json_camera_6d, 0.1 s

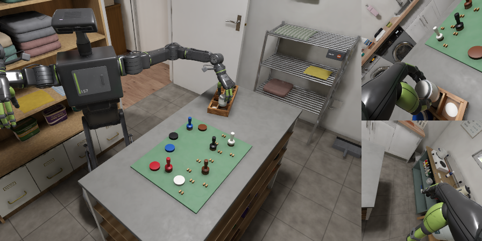R -594 -22 879, 0 78 62, 34 59 -74, 96, tips 15 -12 123, 21 106 124, 4 106 125, -13 107 122, -28 104 102. L 250 -137 1448, 0 79 62, -56 -51 65, 43, tips 15 -17 124, 24 -75 125, 6 -75 125, -10 -43 56, -22 -42 51. Base. Camera 908, 0 -78 -62
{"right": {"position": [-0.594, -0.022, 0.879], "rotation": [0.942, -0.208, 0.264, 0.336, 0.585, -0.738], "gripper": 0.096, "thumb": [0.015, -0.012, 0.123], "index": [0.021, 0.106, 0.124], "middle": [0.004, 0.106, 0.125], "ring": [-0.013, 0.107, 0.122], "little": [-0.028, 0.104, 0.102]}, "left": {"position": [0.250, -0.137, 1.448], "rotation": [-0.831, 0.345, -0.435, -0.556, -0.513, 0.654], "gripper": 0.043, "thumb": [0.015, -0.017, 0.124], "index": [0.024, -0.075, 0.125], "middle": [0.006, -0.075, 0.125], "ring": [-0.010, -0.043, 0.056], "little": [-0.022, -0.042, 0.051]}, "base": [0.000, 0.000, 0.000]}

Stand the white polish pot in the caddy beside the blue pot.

{"right": {"position": [-0.594, -0.022, 0.879], "rotation": [0.942, -0.209, 0.263, 0.336, 0.585, -0.738], "gripper": 0.096, "thumb": [0.015, -0.012, 0.123], "index": [0.021, 0.106, 0.124], "middle": [0.004, 0.106, 0.125], "ring": [-0.013, 0.107, 0.122], "little": [-0.028, 0.104, 0.102]}, "left": {"position": [0.259, -0.138, 1.463], "rotation": [-0.832, 0.349, -0.431, -0.555, -0.516, 0.653], "gripper": 0.028, "thumb": [0.018, -0.051, 0.114], "index": [0.022, -0.058, 0.121], "middle": [0.006, -0.058, 0.120], "ring": [-0.010, -0.043, 0.056], "little": [-0.021, -0.042, 0.051]}, "base": [0.000, 0.000, 0.000]}
